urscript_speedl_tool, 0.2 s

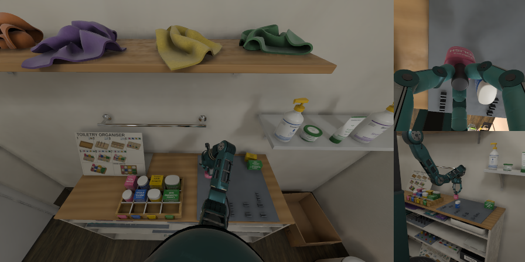R 70 714 410, 0 100 0, 92 0 -38, 15, tips 0 -15 152, 14 8 152, -14 8 152. Base. Head 8 44. Camera 845, 0 69 72, 100 0 0

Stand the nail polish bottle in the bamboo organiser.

speedl(in_tool([-0.175, -0.160, -0.126, 0.01, 0.02, -0.13]), a=5)
rq_move(254)
set_thumb([0.000, 0.000, 0.000])
set_index([0.000, 0.000, 0.000])
set_middle([0.000, 0.000, 0.000])
set_base([0.000, 0.000, 0.00])
set_head([0.00, 0.00])
